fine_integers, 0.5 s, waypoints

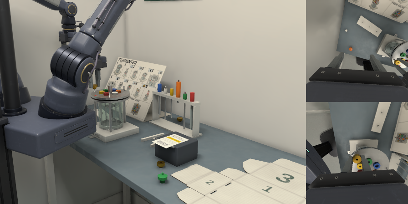R 368 -31 977, 0 0 -100, 96 -28 0, 26. L 462 185 1072, 0 0 -100, -13 -99 0, 82. Base. Camera -710 -932 1290, 84 47 -27, 49 -87 0
36770,-3055,97663,-25144,-18832,60,2572,46224,18544,107172,-31334,2081,-35,8179,0,0,0

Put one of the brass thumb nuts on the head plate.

36774,-3071,96502,-25203,-18695,78,45,46279,18504,107217,-31331,2081,-34,8179,-6,1,3
